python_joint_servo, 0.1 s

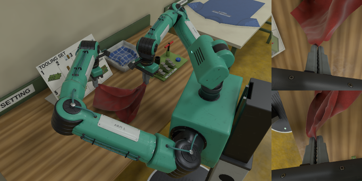R joints 116 40 -87 131 117 -91 17, 367 -122 244, 0 0 -100, 97 -26 0, 3. L joints 114 17 -99 88 112 -89 -51, 582 9 248, 1 -1 -100, -87 50 -1, 2. Torso joints 558. Base. Camera 27 687 1023, 32 -65 -69, -90 -44 -1
right.servo_j([2.020, 0.697, -1.526, 2.293, 2.041, -1.588, 0.300])
right.gripper.move(0.003)
left.servo_j([1.990, 0.302, -1.723, 1.536, 1.963, -1.555, -0.893])
left.gripper.move(0.002)
torso.move(0.558)
base.move(0.000, 0.000, 0.000)

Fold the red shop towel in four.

right.servo_j([2.036, 0.724, -1.500, 2.262, 2.076, -1.637, 0.211])
right.gripper.move(0.006)
left.servo_j([2.034, 0.332, -1.728, 1.562, 1.998, -1.570, -0.742])
left.gripper.move(0.001)
